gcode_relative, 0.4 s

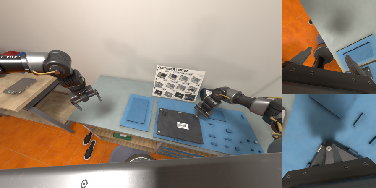R 442 -487 876, 0 0 -100, -87 -49 0, 21. L 454 297 1099, 0 0 -100, 54 -84 0, 110. Base. Camera 115 -3 1594, 63 -3 -78, -5 -100 0

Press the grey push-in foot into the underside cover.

T1 G91 G1 X0.2 Y0.0 Z7.1
